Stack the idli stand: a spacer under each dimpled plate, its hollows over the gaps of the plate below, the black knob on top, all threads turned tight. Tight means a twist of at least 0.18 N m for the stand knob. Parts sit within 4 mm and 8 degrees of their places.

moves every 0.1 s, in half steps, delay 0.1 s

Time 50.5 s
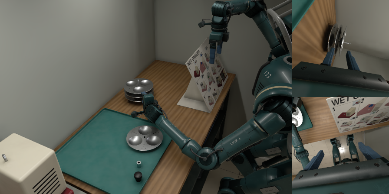C534 R574625511501600500548500588110e628582562 L487680518474520595500402520038e551685411

L502496420468494512500
L499498422468494512500
L499500422468494512500
L499500422468494512500
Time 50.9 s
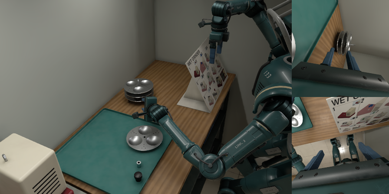C534 R574625511501600500548500588110e628582562 L487680500467539586507410543038e549676394

L502502420466494512500
L500502420466494512500
L500502420468494512500
L500504420468496512500
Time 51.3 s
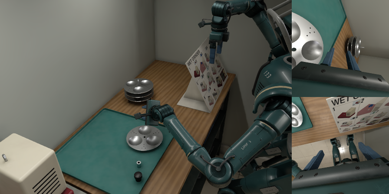C534 R574625511501600500548500588110e628582562 L487680482458555572512425565038e551668382

L500506420468494512500
L500508420466494514500
L500508420466494512500
L500508420468494512500
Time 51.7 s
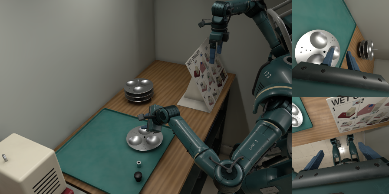C534 R574625511501600500548500588110e628582562 L487681464449566555516445582038e555660372

L501510418468494512500
L501512418468494512500
L501510418468494512500
L501512418466494512500
